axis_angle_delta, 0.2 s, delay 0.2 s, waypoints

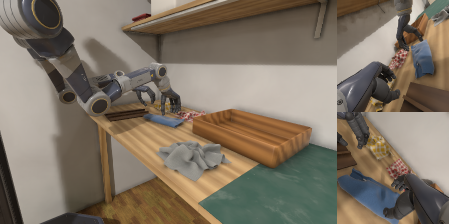R 603 -29 822, -5 -2 -100, 95 30 -6, 64, tips 15 8 124, 21 87 126, 4 87 125, -12 88 122, -28 92 108. L 606 181 830, 33 -22 -92, -61 69 -38, 31, tips 15 -24 125, 21 -70 126, 4 -70 125, -13 -71 122, -28 -74 110. Base. Camera 75 -766 1070, 56 78 -27, 81 -58 1

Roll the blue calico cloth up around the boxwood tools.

right position: 1.5 -1.3 0.5; rotation: -0.28 0.81 0.51 4.6; gripper: 4.3; thumb: 0.0 1.1 0.0; index: 0.0 -1.0 0.0; middle: 0.0 -1.0 0.0; ring: 0.0 -1.2 0.0; little: 0.0 -1.5 0.1
left position: -0.6 -2.6 0.3; rotation: 0.20 0.45 0.87 17.0; gripper: 2.7; thumb: -0.1 -0.1 0.0; index: 0.0 0.3 0.0; middle: 0.0 0.2 0.0; ring: 0.0 0.2 0.0; little: 0.0 0.3 0.0
base: 0.0 0.0 0.0
